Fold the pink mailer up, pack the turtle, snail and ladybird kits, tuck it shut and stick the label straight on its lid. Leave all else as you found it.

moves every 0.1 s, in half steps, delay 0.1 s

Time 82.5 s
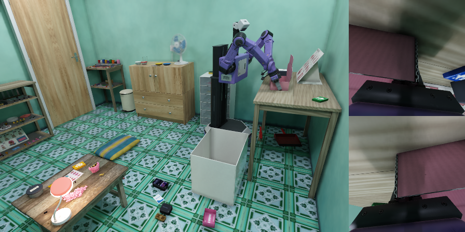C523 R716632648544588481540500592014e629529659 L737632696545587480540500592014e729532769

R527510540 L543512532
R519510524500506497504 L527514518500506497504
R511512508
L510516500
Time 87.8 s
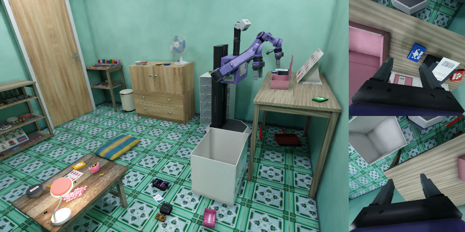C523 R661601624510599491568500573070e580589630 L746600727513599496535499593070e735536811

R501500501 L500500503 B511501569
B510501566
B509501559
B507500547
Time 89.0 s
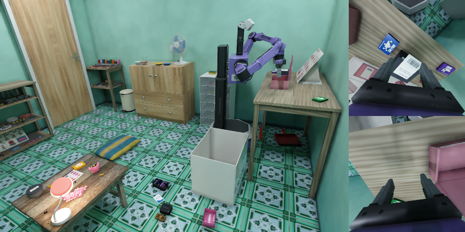C523 R702601632512599494545500589070e626589615 L755600755514599499508499600070e719536834

R495452499500478496506 L525440518500498500503e504512514
R491466496500458493500 L553450538e510522524
R489504493499442491505e481538504 L581484557500496500500e516532527
R496538474500432488500e473562509 L599516569500496500500e523540531
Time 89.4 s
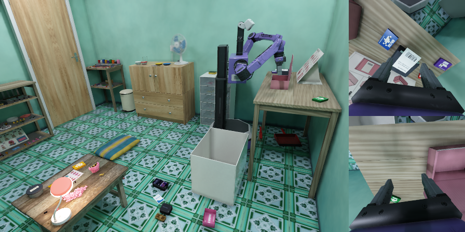C523 R701596632515599496532499595079e626587615 L759593759514599499507500600073e720538836

R505554450500432488500e469562511 L606532572500496500503e525544529
R524544420499448491500e481530507 L607536573500496500500e525544527
R540530396499466494500e497494499 L608540575502496499500e525544522
R555514381498482497500e515462493 L609540577502496499500
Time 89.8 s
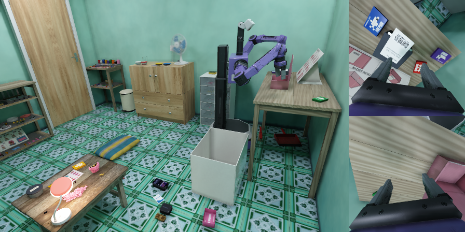C523 R702602626521598502501497600079e622596617 L774597768513599499505500600076e723544841

R562506374 L609542577502494499504
R568504375497494499500 L608542575
R575502380499492498500 L603548571499496498500
R587504389498486497500 L583570557499496498500e526542505
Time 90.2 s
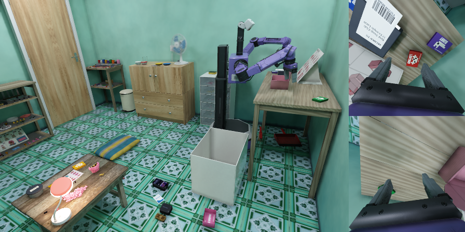C523 R711604607521598504492497600079e625589616 L791603780513599500503500600080e728550843

R600506398497478495500 L557590540e525544506
R609508409496472493500 L532576523e517534506
R615510415498468492500
R617512418497466490500
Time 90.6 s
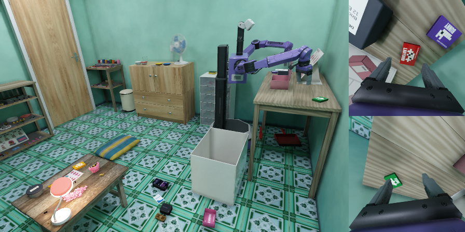C523 R728605589522597507479497598079e638575615 L802616788513599500501500600080e732557843

R615520424497466490500 L500504500
R598548441498470492500
R572574461498478492500
R543568479
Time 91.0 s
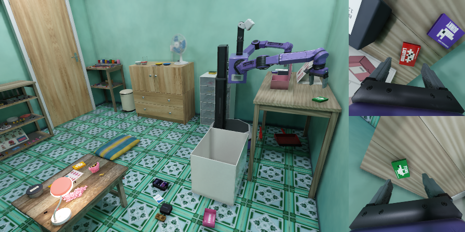C523 R744610577524596512462498592079e662568619 L803617788514599500501500600080e732558844

R521542488
hold
R503502501
R501500502498500501500
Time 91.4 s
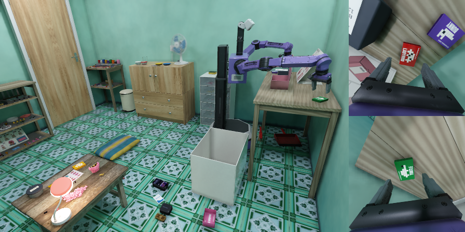C523 R748617575525596512459500591079e669572621 L802617788514599500501500600080e732558844

hold
R500500500
hold
L499500498
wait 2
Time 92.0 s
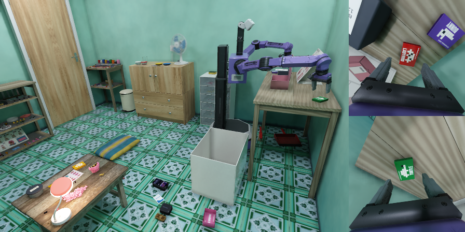C523 R748617575525596511459500591079e669571621 L803617788514599500501500600080e732558843

R513540502500502500500 L506540506500504500500
R522578505500504500500e511534496 L512580512500506500500
R524596504500506500500 L512600512500506500500
R517584501 L510588508500506500500
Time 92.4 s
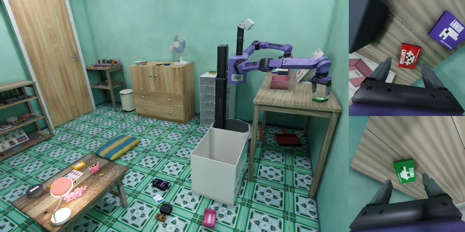C523 R750624576525596511460500592079e670573621 L803624789514599499503500600080e733559844

R507554500 L502554503
hold
L498508501
hold
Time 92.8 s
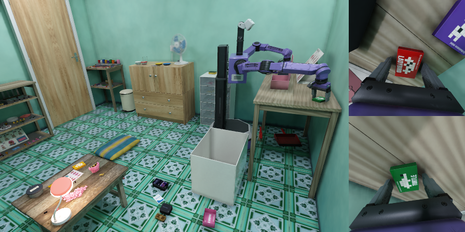C523 R752633576525596511461500592079e670577620 L804633789514599499505500600080e734563844

hold
R500500500500500500497 L500500500500500500497
hold
R500498500500500500497
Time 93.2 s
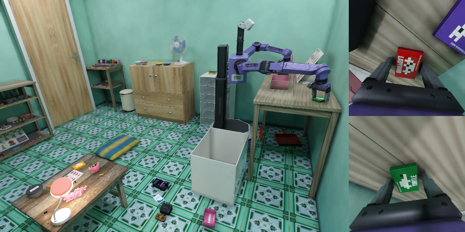C523 R752633576525596511461500592076e670578620 L804634789514599499505500600077e734563844

L500500500500500500497
R500500500500500500497
L500500500500500500497
R500500500500500500497
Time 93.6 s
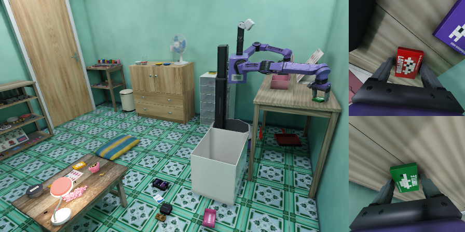C523 R752633576525596511461500592070e670578620 L804634789514599499505500600071e734563844

L500500500500500500497
R500500500500500500497
L500500500500500500497
R498500501500500500497
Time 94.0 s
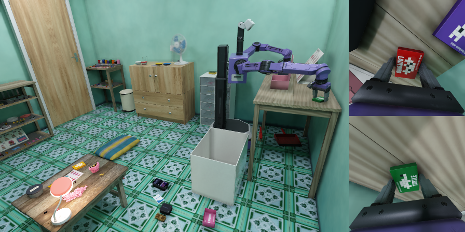C523 R752633576525596511461500592064e670578620 L804634789514599499505500600065e734563844

L500500500500500500497
R500498500500500500497
L500500500500500500497
R500498500500500500497
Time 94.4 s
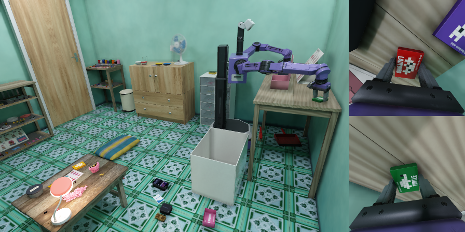C523 R752633576525596511461500592058e670578620 L804634789514599499505500600059e734563844

R500500500 L500500500500500500497
hold
L500498500500500500497
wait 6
R500492500 L500494500
R500456500 L500458500e495494503
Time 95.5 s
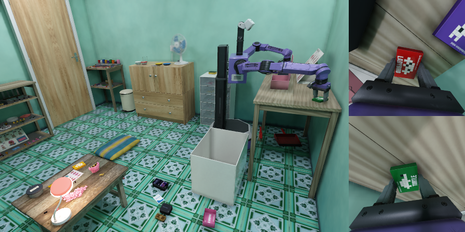C523 R752633576525596511461500592057e670578620 L804633789514599499505500600057e734563844

R498412501 L500416500
R491378505500502500500 L495382496
R478368511500506500500 L484372489500502500500
R450390525500516500500 L462392464500508500500e481460492
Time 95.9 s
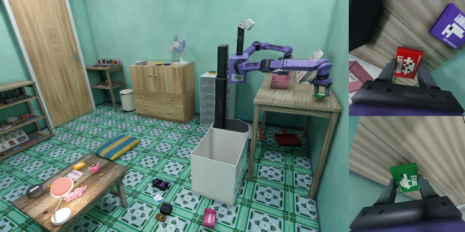C523 R752623576525596511461500592057e671574621 L804624789514599499505500600057e733560844

R422418542500526500500 L439418441500512500500e483464491
R397450557500536500500 L418450418500516500500e487470489
R384470567502540499500 L406470409500520500500e489470486
R381482574502540499500 L403484404500522500500e493470481
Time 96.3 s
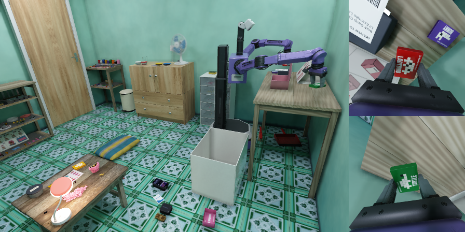C523 R741607581526596507473501596057e655568618 L797609782514599498510500599057e730554843

R383488577503538501500 L402490403500522500500e496470477
R391490586501534502500 L402492403500520500500e498470469
R399492596501528502500 L400492404500520500500e499468463
R411494607501520502500e435596509 L400492404501522502500e500468458
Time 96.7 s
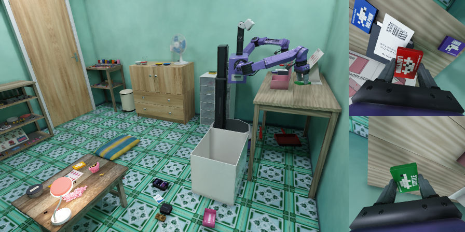C523 R723605593528596501494500600057e632580615 L781606766514599497522500598057e729549839

R418496617e447580513 L400492404499522503500
R427500623501506502500 L402492403498522501500
R433500626 L402492403498520501500
R448502631501506502500 L400492404500522500500e498464434
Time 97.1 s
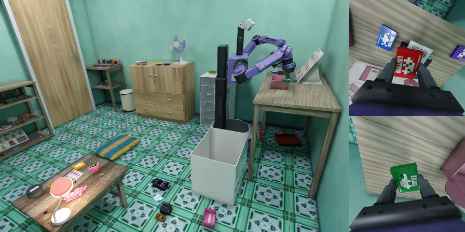C523 R709604610528596499503500600057e622594617 L765605751513599496533500594057e729544832

R465504635501512502500 L405492408500520500500e499470433
R495506636501520502500 L432494433498516501500e501482451
R522506634501528502500 L461498463
R546506631503536501500
